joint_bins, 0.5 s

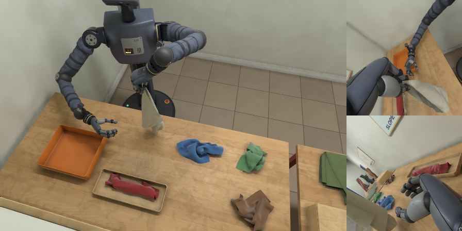R joints 24 49 -35 98 126 -25 11, 564 -137 165, 0 99 -13, 100 0 0, 36, tips 15 22 124, 21 73 125, 4 72 126, -13 73 122, -28 75 109. L joints 117 23 -89 60 137 -90 -50, 544 57 453, 0 0 -100, 13 99 0, 0, tips 14 -41 125, 23 -51 126, 4 -48 126, -12 -47 122, -27 -49 109. Torso joints 681. Base. Camera 1193 130 1219, -53 5 -85, 11 99 -1

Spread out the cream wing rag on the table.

139 113 130 106 136 87 114 74 128 131 128 128 125 128 128 125 128 128 124 128 129 125 128 127 125 131 126 129 121 119 0 128 128 128 128 128 128 128 128 128 128 128 128 128 128 128 128 128 128 128
